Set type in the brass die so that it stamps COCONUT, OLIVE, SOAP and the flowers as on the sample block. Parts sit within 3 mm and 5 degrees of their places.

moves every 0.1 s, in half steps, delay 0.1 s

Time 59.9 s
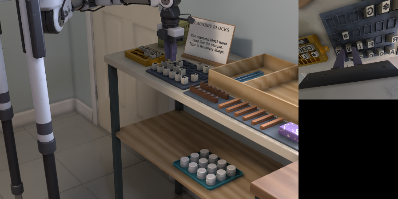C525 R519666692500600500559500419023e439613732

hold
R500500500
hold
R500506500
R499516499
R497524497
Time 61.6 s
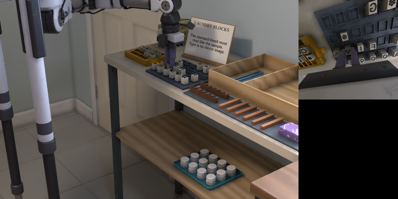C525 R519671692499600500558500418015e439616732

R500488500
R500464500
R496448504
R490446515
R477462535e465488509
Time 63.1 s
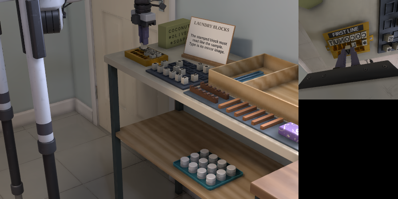C525 R492662731500600500558499419015e404613734

hold
hold
hold
R500510500
R500518500500498500500
R500524500
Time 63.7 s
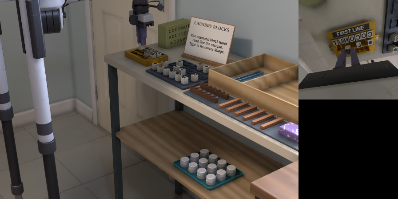C525 R491663733500600500558500418015e401614734

R500522500
R500524500
R500526500500500500510
R500518500500500500508
hold
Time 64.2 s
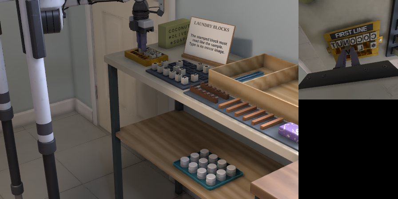C525 R491670733500600500559500419015e401617734

hold
R500496500
R500484500
R501470499
R508462494
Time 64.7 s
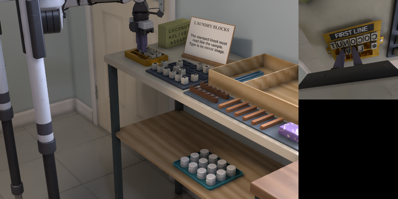C525 R491669733500600500559500419023e401616734

R516464488e519488503
R531478474e536492505
R546492460e551500505
R568500445
R581498436
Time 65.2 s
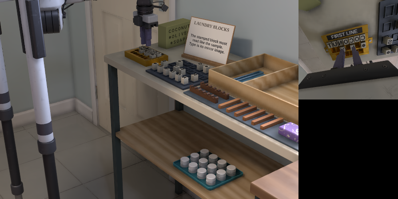C525 R496663728500600500559500419023e408614735

R589502427
R593500422500502500500
R597500420
R597500420
R596502419
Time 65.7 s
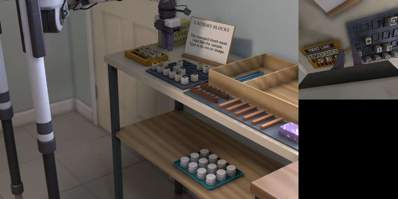C525 R519662710500600500558500419023e433612733

R594502421e608504462
R592504424
R588504428
R573506439
R559508451
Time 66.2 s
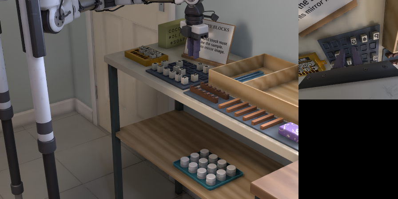C525 R543663691499600500558500419023e460612724

R539512468
R526514480
R511512491
hold
hold
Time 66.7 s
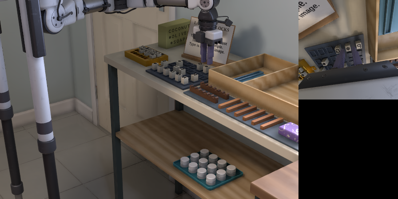C525 R553666683500600500558500418023e470612717

hold
hold
R500510503
R500520503
R500524503
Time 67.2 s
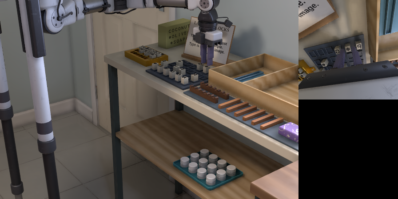C525 R553667683500600500558500418023e470613717

R500518500500500500477
R500510500
R500504500
hold
R500498500
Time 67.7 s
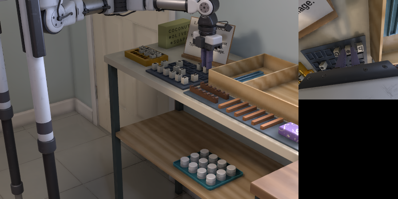C525 R553671683500600500558500418015e470614717

R500478500
R499456501
R495444506
R487452512
R473470524
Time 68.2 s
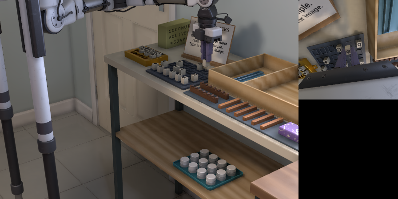C525 R552662684500600500558500419015e470611718

R458488535
R441500552
R427502561e421514544
R417500573
R408500579
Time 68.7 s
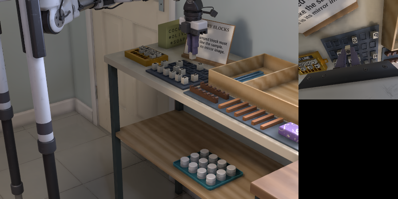C525 R538660695501600500558500419015e457610726

R406498582
R406500582
R406500582
R406502582
R406502582
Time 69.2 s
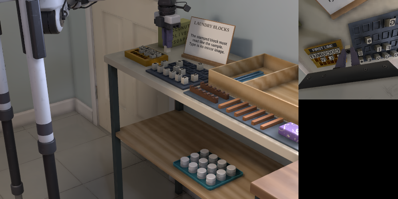C525 R514660716500600500558500418015e430611734

R407502581e400510502
R414502576
R421504569
R434504559
R446508546
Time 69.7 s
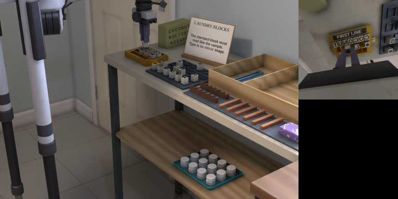C525 R492660735500600500558500418015e405613734

R465510530
R478514518
R492510509
R496504504
hold
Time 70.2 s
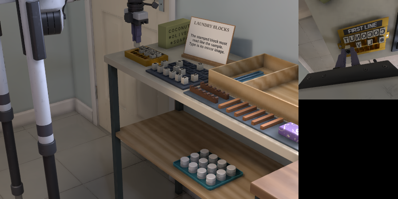C525 R485663741500600500558500418015e397614733

hold
R501510499
R500520497
R500524497
R500522500
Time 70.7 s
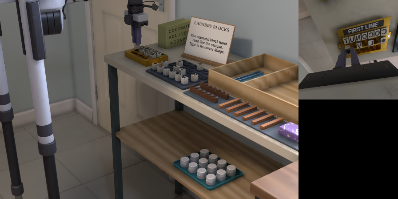C525 R485665741500600500558500419015e397615733

R500524500
R500526500500500500510
R500518500501500499508
hold
hold
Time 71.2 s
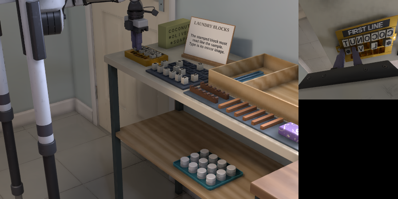C525 R485670741500600500558500419025e396618733

R500498500
R500484500
R501468499
R505460491
R510464482
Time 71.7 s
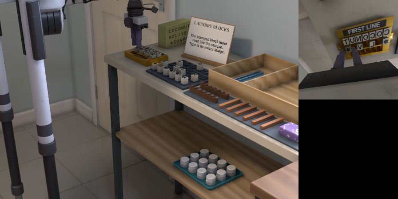C525 R485666740500600500558500419023e396616733

R518478465499500501500
R525492447
R538500424
R546502409e552502508
R552500396e568504507
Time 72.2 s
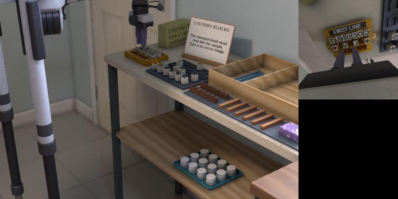C525 R492662728500600500558500419023e402613734

R553500392e575506505
R554498390
R554504390
R554502390
R553502392
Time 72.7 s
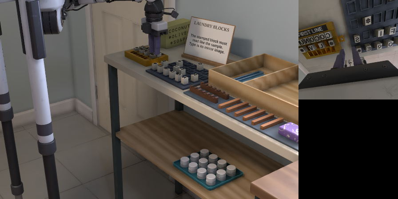C525 R506663701500600500558500419023e421613735

R552502396
R549504402
R542506417
R533508433
R523512453
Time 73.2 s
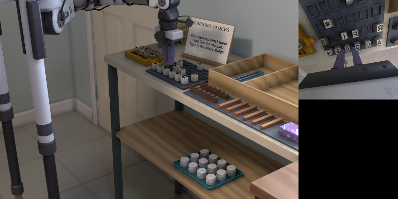C525 R518664676500600501558500419023e445612730

R514514472
R508512488
hold
hold
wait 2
R499510499
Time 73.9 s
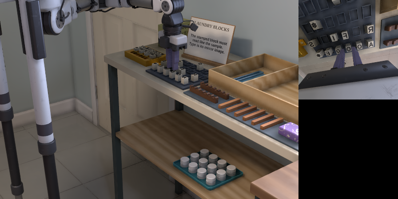C525 R521666671500600500558500419023e451613728

R500518497e500516500
R501522499
R501518499499500501477
R500510500
R500504500
